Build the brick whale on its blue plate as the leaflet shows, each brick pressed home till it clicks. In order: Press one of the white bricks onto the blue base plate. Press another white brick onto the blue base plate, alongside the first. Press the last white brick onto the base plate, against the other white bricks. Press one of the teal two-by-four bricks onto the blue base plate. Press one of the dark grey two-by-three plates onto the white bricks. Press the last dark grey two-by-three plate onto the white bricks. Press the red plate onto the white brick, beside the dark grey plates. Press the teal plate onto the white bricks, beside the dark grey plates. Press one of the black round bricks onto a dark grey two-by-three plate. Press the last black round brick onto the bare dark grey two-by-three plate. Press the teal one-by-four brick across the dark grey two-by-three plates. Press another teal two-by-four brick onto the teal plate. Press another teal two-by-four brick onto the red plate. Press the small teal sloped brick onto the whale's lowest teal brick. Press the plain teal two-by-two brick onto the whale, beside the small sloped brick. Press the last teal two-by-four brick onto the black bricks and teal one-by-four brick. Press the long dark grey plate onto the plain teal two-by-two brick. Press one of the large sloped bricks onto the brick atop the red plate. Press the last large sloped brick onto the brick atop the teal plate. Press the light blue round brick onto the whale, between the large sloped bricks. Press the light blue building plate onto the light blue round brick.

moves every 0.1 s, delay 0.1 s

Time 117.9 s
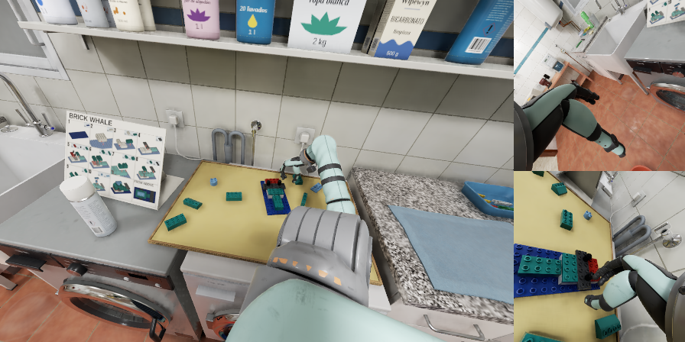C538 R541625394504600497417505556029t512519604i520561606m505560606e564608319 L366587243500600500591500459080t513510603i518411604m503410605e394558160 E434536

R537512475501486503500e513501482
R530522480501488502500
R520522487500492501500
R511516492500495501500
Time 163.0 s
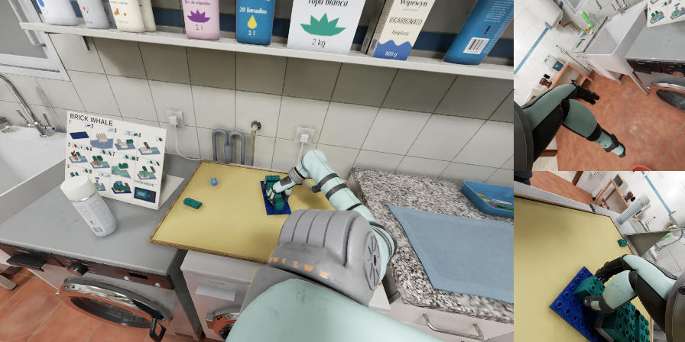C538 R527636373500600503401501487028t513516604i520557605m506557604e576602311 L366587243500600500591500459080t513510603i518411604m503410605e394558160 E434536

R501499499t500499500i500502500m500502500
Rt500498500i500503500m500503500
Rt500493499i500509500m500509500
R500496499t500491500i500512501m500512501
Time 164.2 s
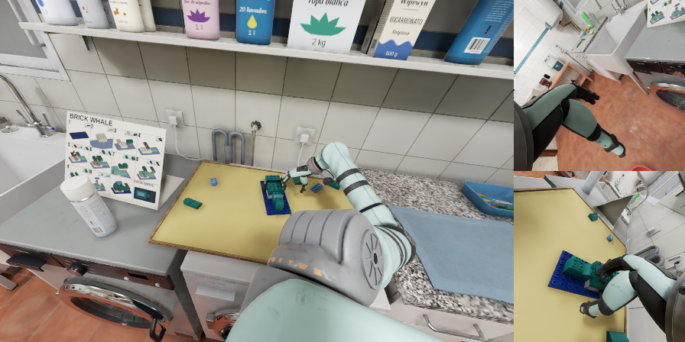C538 R543625381501600502407500537053t512506604i520572605m506572605e581597307 L366587243500600500591500459080t513510603i518411604m503410605e393558160 E434536

R535499519500534500500e502502492
R535500518500534500500e501503494
R535501518500534499500e500502497
R535502518500534499500e498503499
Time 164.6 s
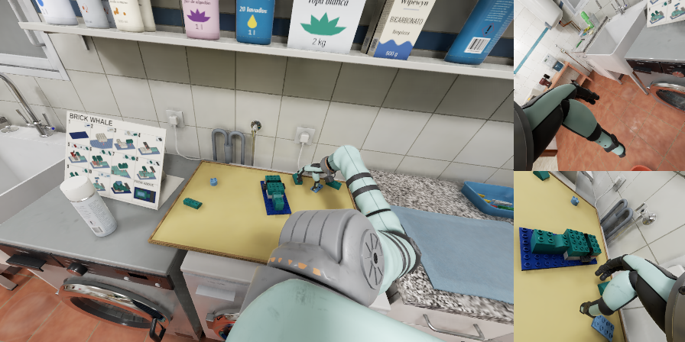C538 R558626390501600500438500578053t512506604i520572605m506572605e582599303 L366587243500600500591500459080t513510603i518411604m503410605e394558160 E434536

R535504518501534500500
R535506518501534500500
R535507518500534499500
R535507519500534499500
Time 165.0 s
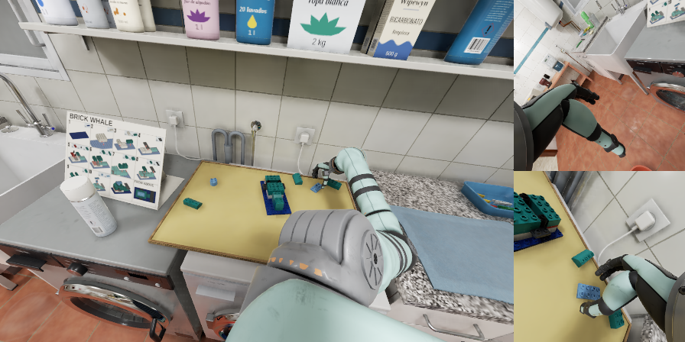C538 R573628398500600499484501599053t512506604i520572605m506572605e581599304 L366587243500600500591500459080t513510603i518411604m503410605e393558160 E434536

R535507519501534499500e489503516
R534507518501534499500e487503519
R532507517501532500500
R529507515501529500500
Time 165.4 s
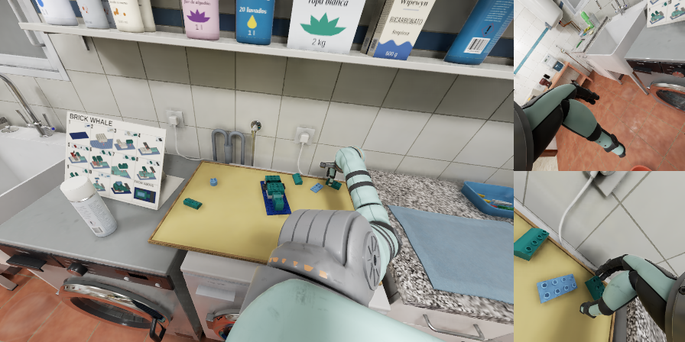C538 R588632407500600499534501594053t512506604i520572605m506572605e577600311 L366587243500600500591500459080t513510603i518411604m503410605e393558160 E434536

R522506511500522499500
R515506506500514498500
R507503502500507499500
hold
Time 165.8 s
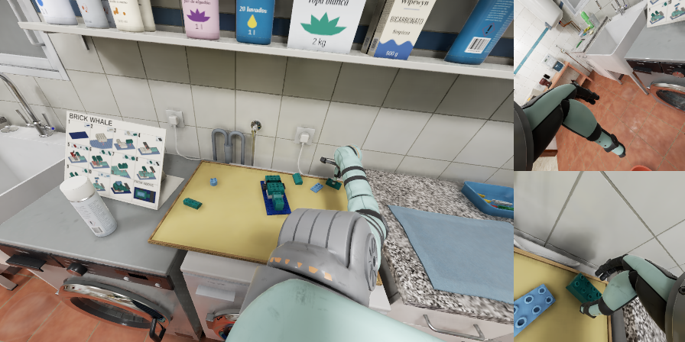C538 R597635411500600499559501581053t512506604i520572605m506572605e573598319 L366587243500600500591500459080t513510603i518411604m503410605e394558160 E434536

hold
R499506500501501499500t500504500i500497500m499497500
R499513500501502499500t500506500i500495500m499495500
R499512500t500506500i500495500
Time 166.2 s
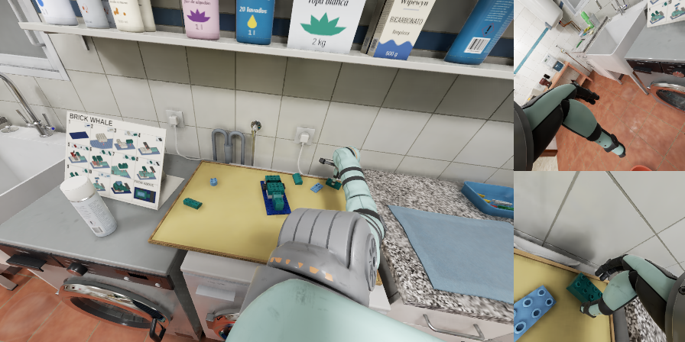C538 R597638412500600500561500579050t513508604i520570605m505571605e572598320 L366587243500600500591500459080t513510603i518411604m503410605e393558160 E434536

R500508499t500505500i500495500m500495500
Rt500504500i500495500m500495500
Rt500504500i500495500m500495500
Rt500504500i500495500m500495500
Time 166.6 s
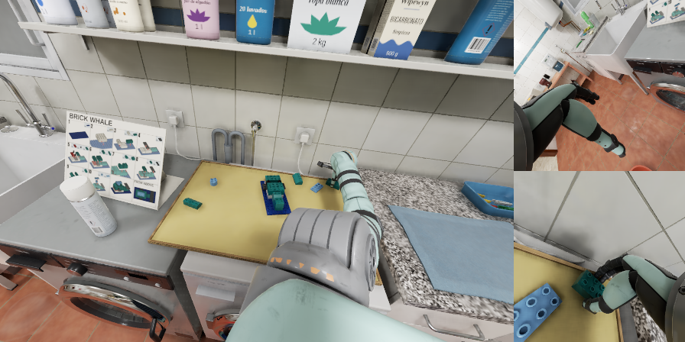C538 R596641412501600500561500579038t513513604i520564605m505564605e571600319 L366587243500600500591500459080t513510603i518411604m503410605e394558160 E434536

Rt500504500i500495500m500495500
Rt500504500i500495500m500495500
R500497499t500504500i500495500m500495500
R496485498500499500500t500499500i500499500m500499500
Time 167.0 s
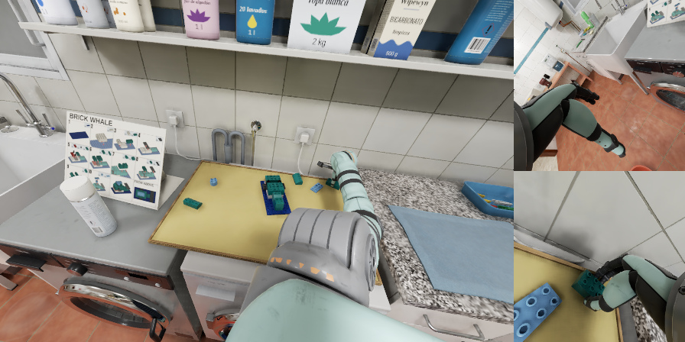C538 R596641412501600500561500579029t513517604i520559605m505559605e571600319 L366587243500600500591500459080t513510603i518411604m503410605e394558160 E434536

R488473496500496500500t500505499i499498499m500498499
R469472492500490500500t501511498i499496499m500496498
R451476488500484500500t501515497i499495499m500495498
R442479486500481500500
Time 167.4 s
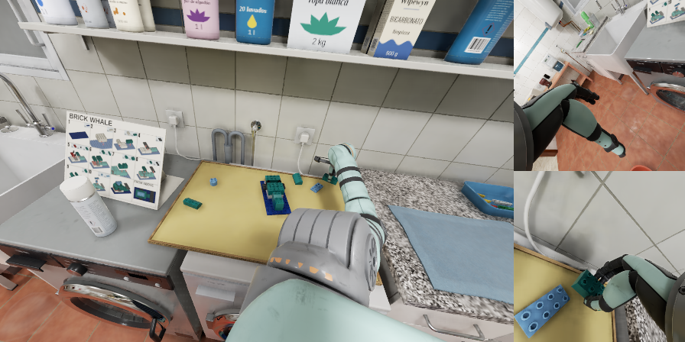C538 R587632410501600500553499585028t513518604i520558605m505558605e572600317 L366587243500600500591500459080t513510603i518411604m503410605e393558160 E434536

R439481486500481501500t501514497i499493498m500493498
R439484486499481501500t501513497
R439488486499480501500
R440493486499480501500
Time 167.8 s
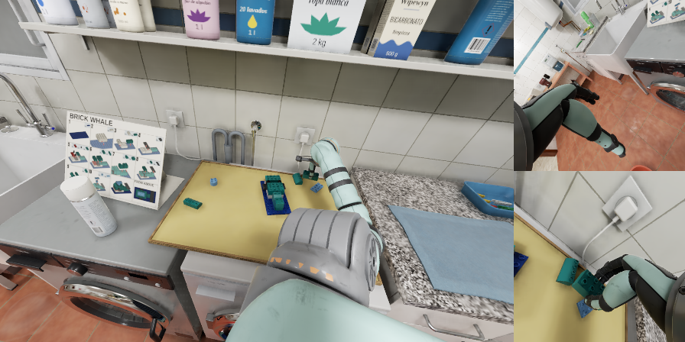C538 R560625404502600501527499596027t513518604i519558605m505558605e571605313 L366587243500600500591500459080t513510603i518411604m503410605e394558160 E434536

R440497486500480501500
R442499486500481501500
R448500487499483501500
R460501490499487501500
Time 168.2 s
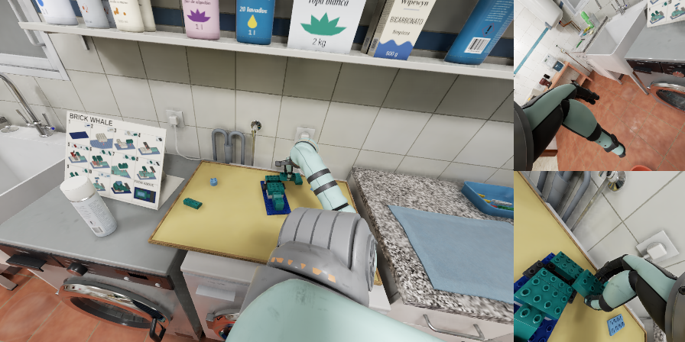C538 R535624398501600501498499600027t513518604i519558605m505558605e568608314 L366587243500600500591500459080t513510603i518411604m503410605e394558160 E434536

R473502493500491501500
R487502496
hold
hold
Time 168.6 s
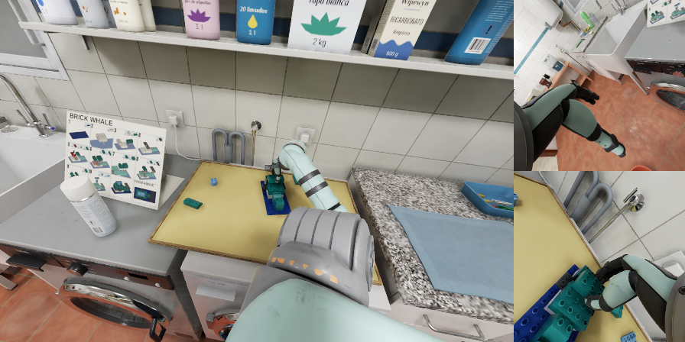C538 R525625396501600501488499599027t513518604i519558605m505558605e566609315 L366587243500600500591500459080t513510603i518411604m503410605e394558160 E434536

hold
R500501500499500501500
R499504500
R499504499
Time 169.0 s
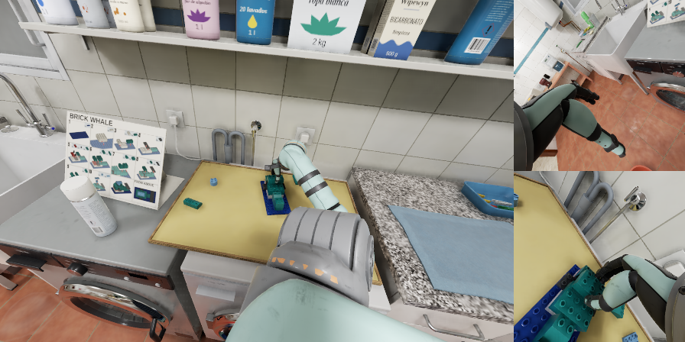C538 R525626396500600500488500599027t513518604i519558605m505558605e565609315 L366587243500600500591500459080t513510603i518411604m503410605e394558160 E434536

R500503499
R501501500
R502500500
hold
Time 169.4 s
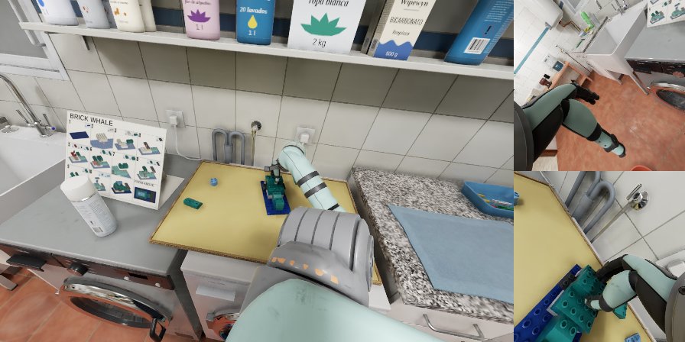C538 R525627397500600500488500599027t513518604i519557605m505558605e565610315 L366587243500600500591500459080t513510603i518411604m503410605e394558160 E434536

hold
R501500500
hold
Rt500511498i500496499m500496499
R501499500t500504500i500499500m500499500
R501498500t500499500i500501500m500501500
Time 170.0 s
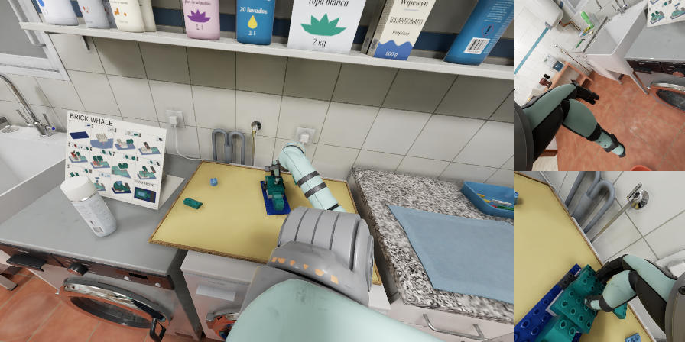C538 R525628397500600500488500599027t513518604i519557605m505557605e565610315 L366587243500600500591500459080t513510603i518411604m503410605e394558160 E434536

Rt500499500i500501500m500501500
R501498499500500500500t500499500i500502500m500502500
Rt500498500i500503500m500503500
R501496499t500496500i500505500m500506500
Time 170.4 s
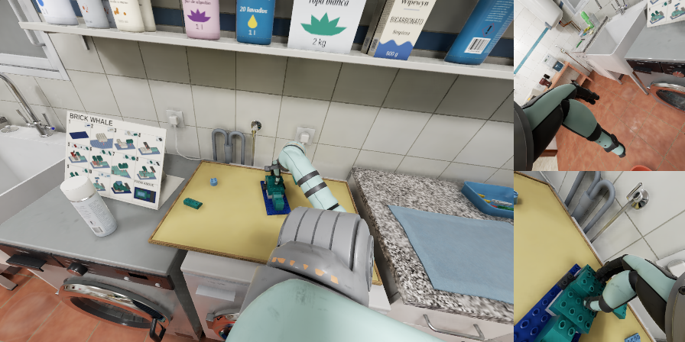C538 R525627397500600499488501599031t513515605i520559605m505559605e565609315 L366587243500600500591500459080t513510603i518411604m503410605e394558160 E434536

R501486498i500505500m500506500
R501477495499500500500t500499500
R502482485496500500500i500502500
R503492476494500500500
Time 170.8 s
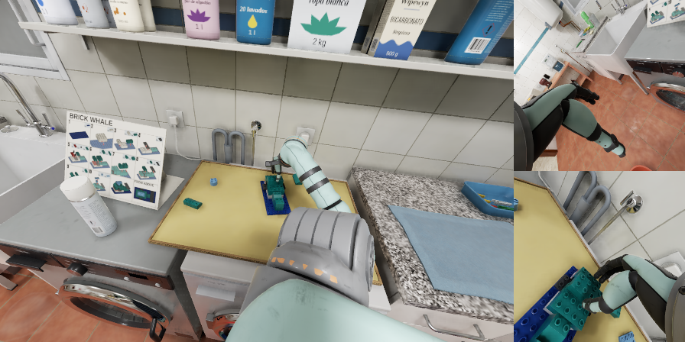C538 R525622395500600498488502599040t513512605i520564605m505565605e566607317 L366587243500600500591500459080t513510603i518411604m503410605e394558160 E434536

R503500481i500501500
R501505491498500500500
R500509497
R500511499
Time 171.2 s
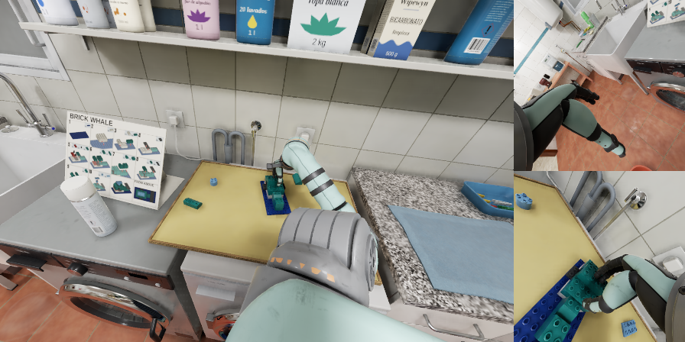C538 R526623389500600493488507599040t513513605i520565605m505565605e569607314 L366587243500600500591500459080t513510603i518411604m503410605e394558160 E434536

R501511498
R501512498m500503502
Rm500503503
Rm500504505
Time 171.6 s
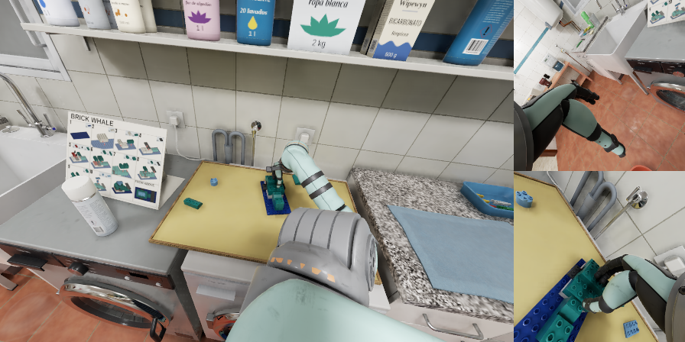C538 R526624390500600495488505599039t513513605i520565605m505564602e569608314 L366587243500600500591500459080t513510603i518411604m503410605e394558161 E434536

Ri501500501m501504505
Rm501505505
Rm501506506
R502512500m501507506
R502513501i500501500
R502514502m501508506
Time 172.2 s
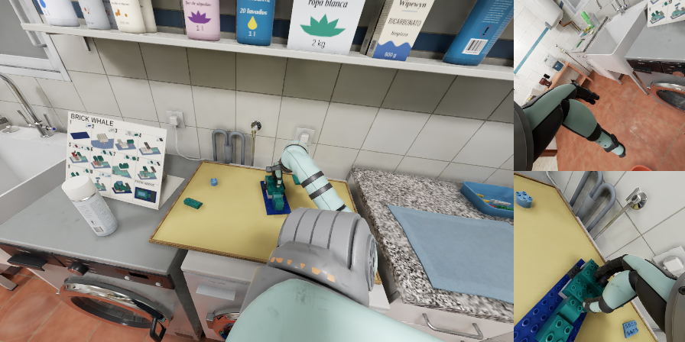C538 R526624390500600496488504599038t513513605i520565606m505563603e568608314 L366587243500600500591500459080t513510603i518411604m503410605e394559161 E434536

R502513502m501508505
hold
R502513501m500510505
Ri500499500m500511505
hold
Rm501512506
R502508500m501513506
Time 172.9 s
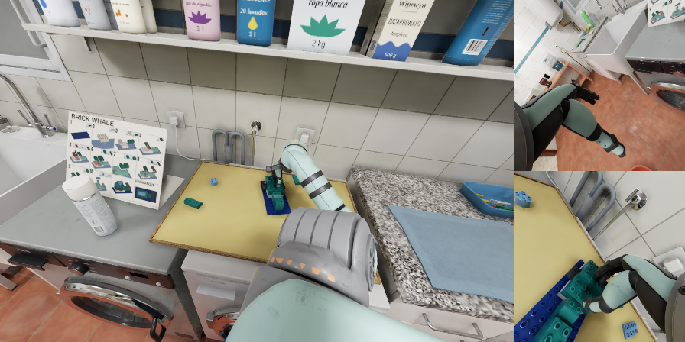C538 R526624391500600496488504599039t513513605i520566606m505563604e568608315 L366587243500600500591500459080t513510603i518411604m503410605e394559162 E434536

R502502500m501514506
R501498501m501514504e499498504
R501495502e498498505
R501495501m500504499
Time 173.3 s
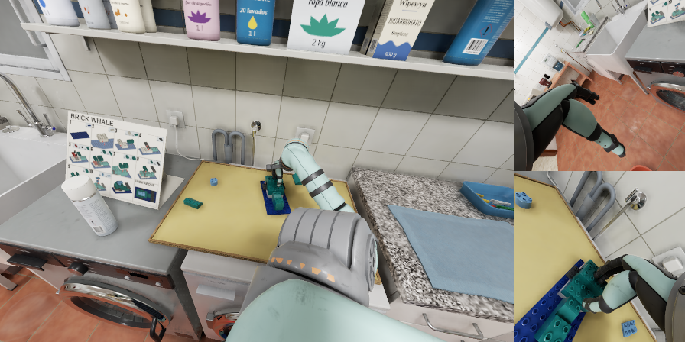C538 R526623390500600494488506599042t513513605i520565606m506570609e568607315 L366587243500600500591500459080t513510603i518411604m503410605e394558161 E434536

Rm500500498
R501497498m499498498
Rm499494497
Rm500494498
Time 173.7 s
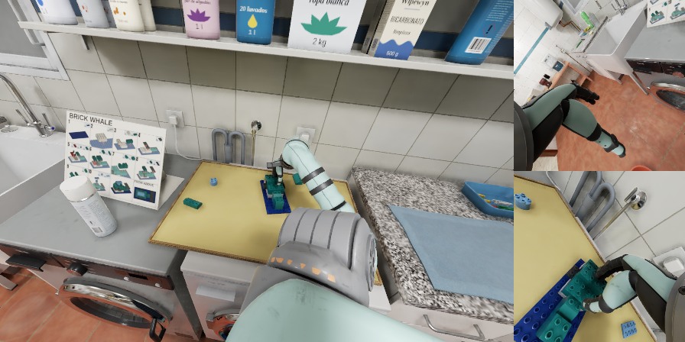C538 R526622390500600493488507599043t513513605i520565606m506573608e568607315 L366586243500600500591500459080t513510603i518411604m503410605e394558160 E434536

Rm500495498
Rt500499500i500501500m500497499
Rt500494501i499507501m499489495
Rt500486501i496516501m499476482
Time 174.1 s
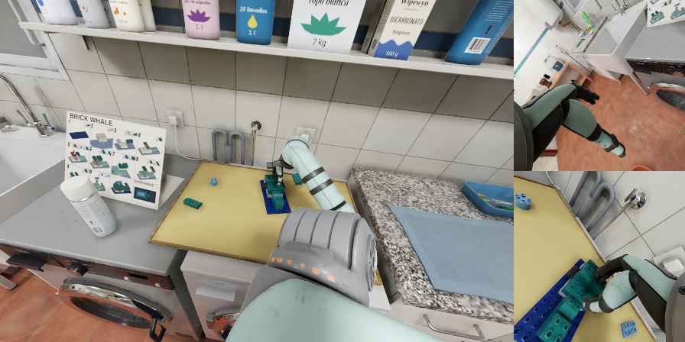C538 R526622390500600493488507599040t513513605i520566606m505566605e568607315 L366587243500600500591500459080t513510603i518411604m503410605e394558160 E434536

Rt500480499i494519499m500473466
Rt500482498i495516497m500482467
Ri496508497m501493476
Rm501498491
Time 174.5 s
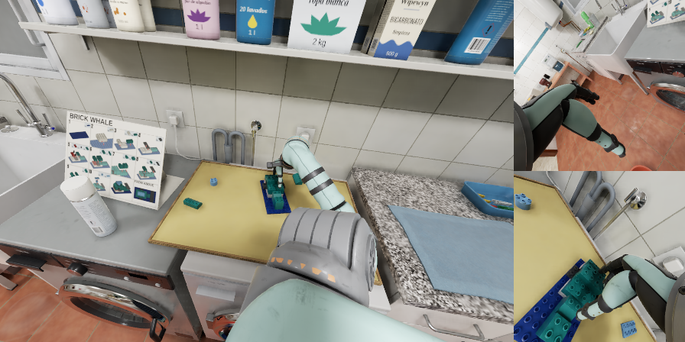C538 R526622390500600493488507599054t513495605i515585605m504538574e568607315 L366587243500600500591500459080t513510603i518411604m503410605e394558160 E434536

Rm500499495
Rm500500497
R503497496500501500500t500508501i500492500
R509494489501504500500t500512497i500485492
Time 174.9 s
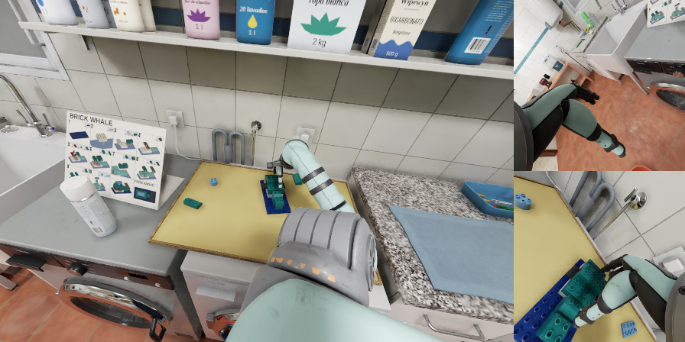C538 R526622390500600493488507599060t513490603i513588604m505536563e568607315 L366587243500600500591500459080t513510603i518411604m503410605e394558160 E434536

R517494479501508500500t500515491i500483487
R526496468501513500500t500513487i500488488
R533500460501516499500t500510489i500497494
R535504457501517499500t500504494i500497498e514507452
